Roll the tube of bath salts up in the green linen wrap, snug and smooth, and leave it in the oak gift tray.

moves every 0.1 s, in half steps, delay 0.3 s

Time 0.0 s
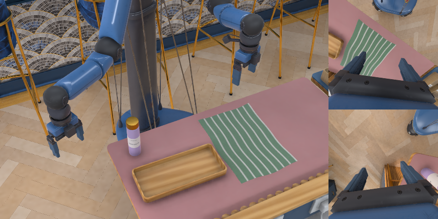C544 R415773479500600500567500574094e447722552 L573752549500600500567500574094e553717623

hold
B501502498
B505506493
B511512486
B517518480
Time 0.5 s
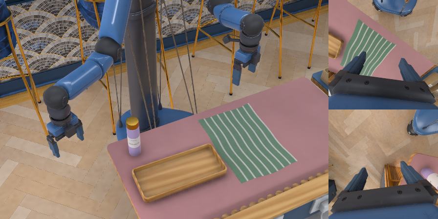C544 R415773479500600500567500574094e447722552 L573752549500600500567500574094e553717623

L507502500 B522524474
B527528468
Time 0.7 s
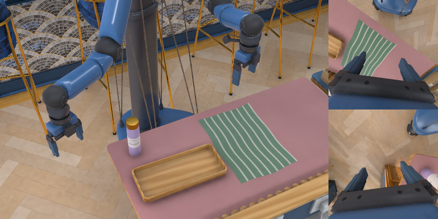C544 R414773481500600500568500573094e447722553 L573751548500600500568500573094e554717623

B530532464
B533534460
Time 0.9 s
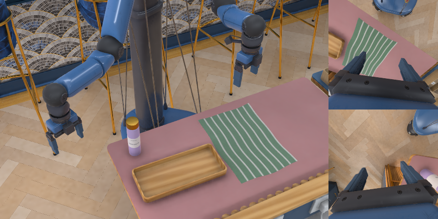C544 R414773484500600500570500571094e449722555 L576751546500600500570500571094e558717621

B535536457
B536537456
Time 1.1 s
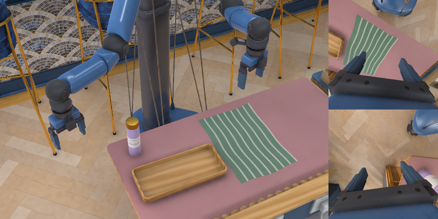C544 R415773489500600500574500567094e453722557 L580752542500600500574500567094e565717618

R500500500 B536538455
B536537456
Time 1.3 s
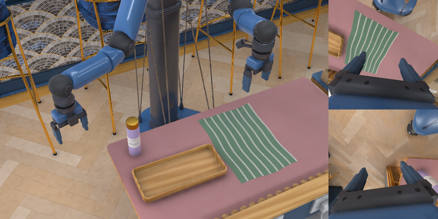C544 R416773494500600500578500562094e458722560 L584752538500600500578500562094e574717615

B535536458
B533534461
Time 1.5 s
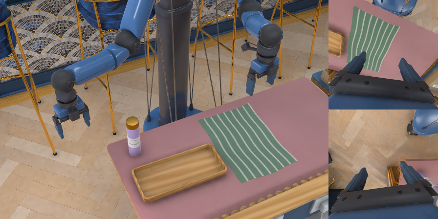C544 R417773501500600500582500557094e463722563 L587752532500600500582500557094e583717610

B529531464
B525527468
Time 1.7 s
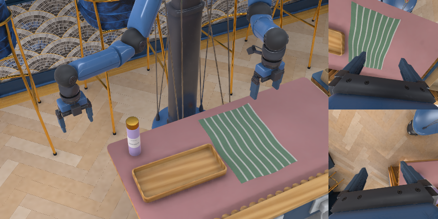C544 R419773507500600500586500551094e469722566 L591752526500600500586500551094e591717604

B521523474
B516518480
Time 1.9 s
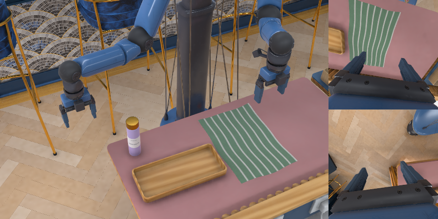C544 R421773512500600500589500546094e475722568 L594752521500600500589500546094e599717598

B510512486
B505505493
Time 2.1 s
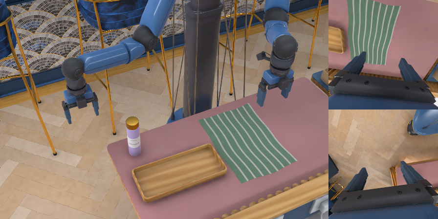C544 R422773516500600500591500542094e479722570 L595752517500600500591500542094e604717594

hold
hold
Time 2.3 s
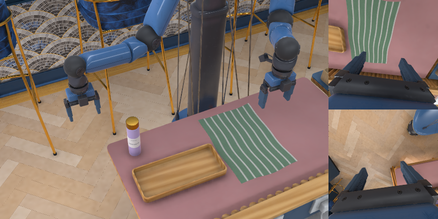C544 R423773518500600500592500539094e482722571 L596752515500600500592500539094e608717590

hold
hold
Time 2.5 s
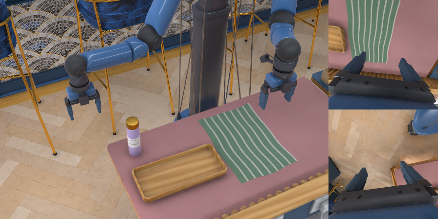C544 R424773519500600500592500539094e483722571 L597752514500600500592500538094e610717589

hold
R506494499497502500500 L503502502500502500500
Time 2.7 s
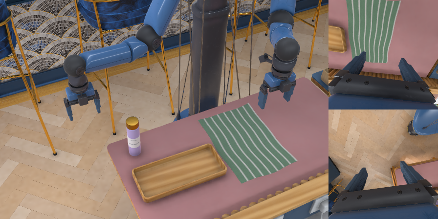C544 R423773519500600500592500539094e483722571 L596752514500600500592500539094e609717589

R519480494488510499500 L503508512496514502500
R531464491478518499500 L502514524492526504500
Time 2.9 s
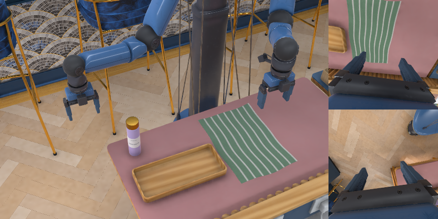C544 R422773519500600500592500539094e483722571 L595752514500600500592500538094e609717589

R535456489473522500500 L503518530489532505500
R538454488474524498500 L502518531490534503500
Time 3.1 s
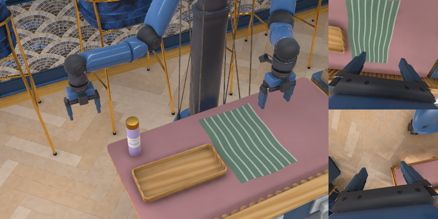C544 R424772518500600498593501537094e483722571 L596752515500600500593500537094e609717589

R539454487474522498500 L503518530490532503500
R538454485471522499500 L504518528489532505500
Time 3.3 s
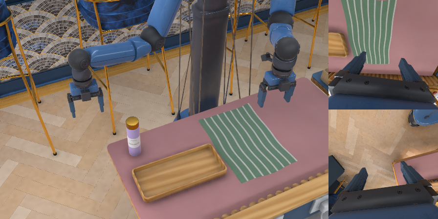C544 R428768517499599489595504530094e486725574 L596754517498600496597503526094e610720593

R538456485471522499500 L504520528489532505500
R538456485474522498500 L502520528490532503500
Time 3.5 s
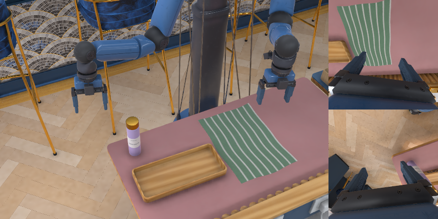C544 R432762516498598479598506520094e490727577 L597756521496600493599505513094e611723598

R537458487474524498500 L500518530490532503500
R537462487473524500500 L502516531490532503500
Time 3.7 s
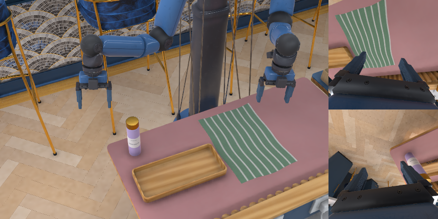C544 R436757514496595468599508511094e494730581 L597758524493599489600507500094e613726603

R538466488474524501500 L503518530490532503500
R539470487474524501500 L502518528491534506500
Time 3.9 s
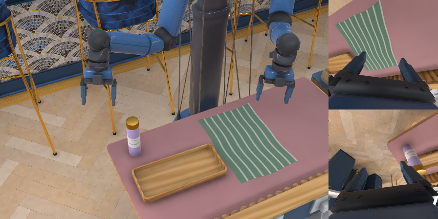C544 R440752512493591460600508501094e498732584 L597760527490599487599508487094e614729608

R539476487476524502500 L503518530492534504500
R541482488476526502500 L503518530490532503500
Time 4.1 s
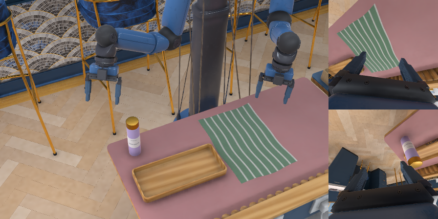C544 R445748511487585450599508488094e505734589 L598763531487598484596508472094e615732616

R543490489478526504500 L502520531490532503500
R541496491479526505500 L502520531489532505500
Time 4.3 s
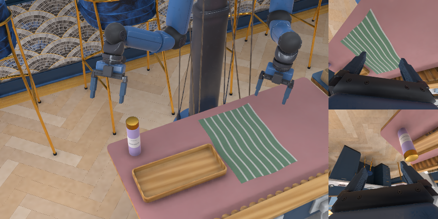C544 R449745510483582445598507481094e507735591 L598764534483597483592509462094e616732618

R541504491479528505500 L500518530489532505500
R544510490480530508500 L502518531490532503500
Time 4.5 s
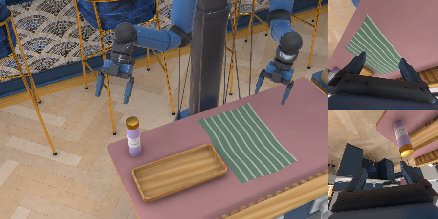C544 R453744508476576440595506470094e513736596 L598767537480596481587508451094e617734623

R546520491483530507500 L502518531490532503500
R546526491484530508500 L502518531492532504500
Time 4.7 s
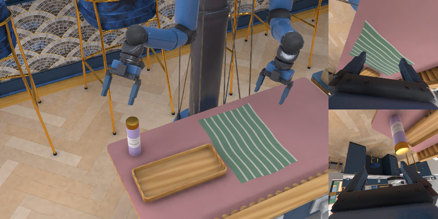C544 R458744507468571437591505460094e518736601 L598769540476595480579508440094e618735627

R546532491484530508500 L502518531492532504500
R546532491484530508500 L500518530489532505500
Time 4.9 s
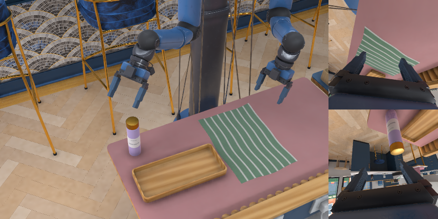C544 R463745506459565436586505449094e522736607 L599771544472594480571506430094e618736632

R546532494485530507500 L500518530489532505500
R544528495485528507500 L502516528490530503500
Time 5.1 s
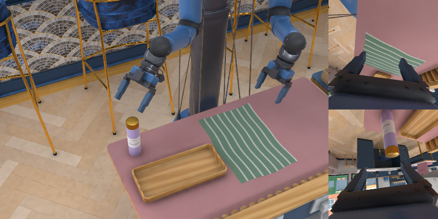C544 R468748505449560438579504439094e524736613 L599773547468593481562505422094e619736636

R525516496489518505500 L501510518494518501500
R507504497
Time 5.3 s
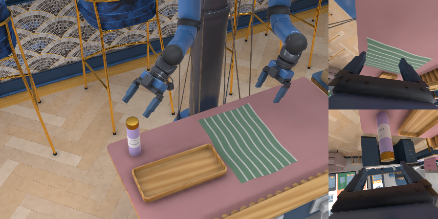C544 R473752504441555441572503430094e523736616 L599775551464591481551502414094e619736639

L500500500
hold
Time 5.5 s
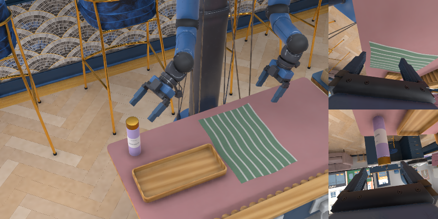C544 R478755504434550444565501424094e521736616 L599776554462590482542500409094e619736643

hold
hold
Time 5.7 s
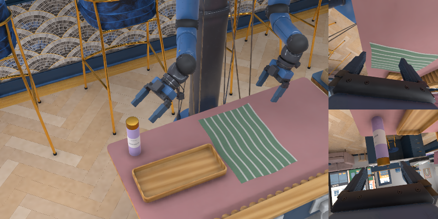C544 R478755503433550445564500423094e520736615 L599777554461590482541499409094e619736643

hold
R499498502
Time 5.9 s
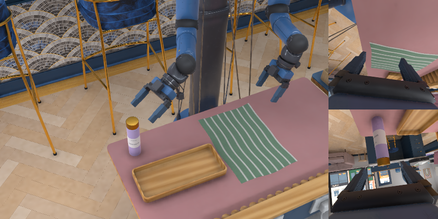C544 R478755503433550445564500423094e520736615 L599777554462591482542500409094e619736643

hold
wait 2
R488534489500500500495
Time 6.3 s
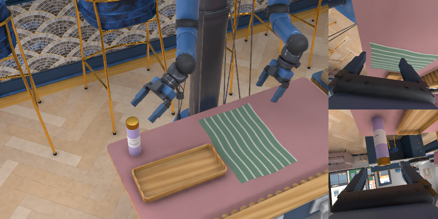C544 R478755504433550445564500423094e520736615 L599777554462591482542500409094e619736643

R477570481500502500490
R472584477
R473582476500500500491
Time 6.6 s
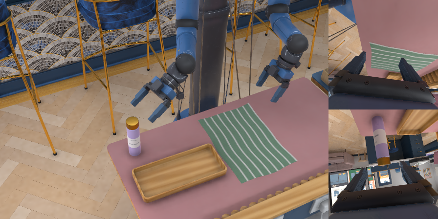C544 R478755504433550445564500423094e520736615 L599777554462591482542500409094e619736643

R475578477
R475572480500500500496
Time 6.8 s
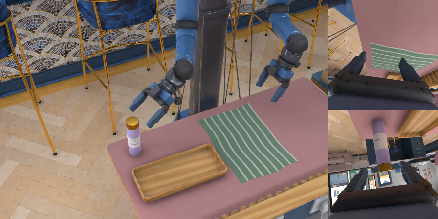C544 R475762502433550445563500423089e521736613 L599777554462591482542500409094e619736643

R477554484
R483534485
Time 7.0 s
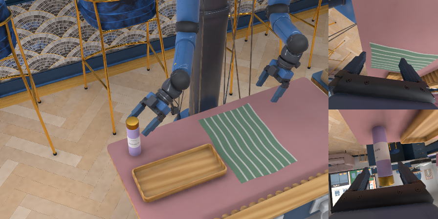C544 R472772499433550445563500422080e521736610 L599777554462591482542500409094e619736643

R490516493
R497504498
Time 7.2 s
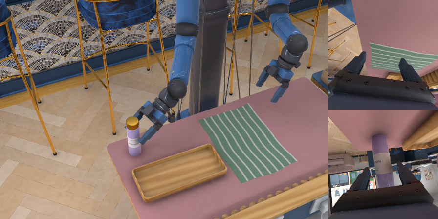C544 R469780496433550445563500422076e520736606 L599777554462591482542500409094e619736643

hold
R500500500500500500460
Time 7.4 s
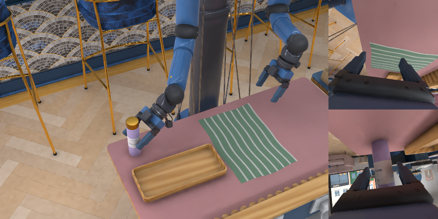C544 R467785494433549445563500422076e520736603 L599777554462591482542500409094e619736643

R500500500500500500460
R500498500500500500460
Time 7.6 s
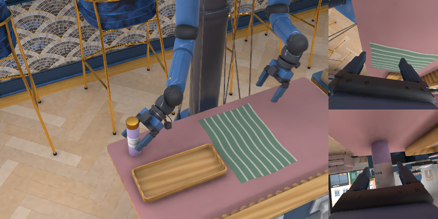C544 R467785494433550445563500422076e520736603 L599777554462591482542500409094e619736643

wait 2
R502500501500500500460
R502500501500500500460
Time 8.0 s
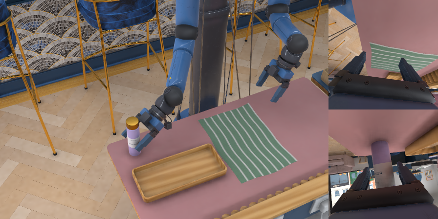C544 R467785494433550445563500423076e520736603 L599777554462591482542500409094e619736643

R500500500500500500490
R500500500500500500490
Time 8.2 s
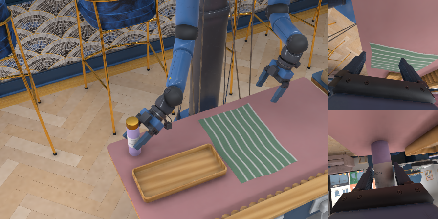C544 R467785494433550445563500423051e520736603 L599777554462591482542500409094e619736643

R500500500500500500490
hold
hold
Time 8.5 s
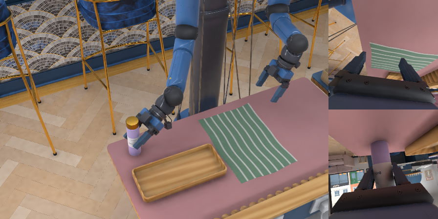C544 R467785494433549445563500423050e520736603 L599777554462591482542500409094e619736643

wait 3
R505470504504502491500
R515444506510502483500
R539450511514502478500
R563472519517504473500
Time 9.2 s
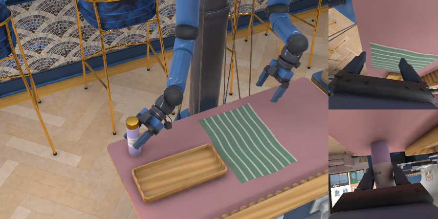C544 R467785494433549445563500423050e520736603 L599777554462591482542500409094e619736643

R575486522520504470500
R578494522520504470500
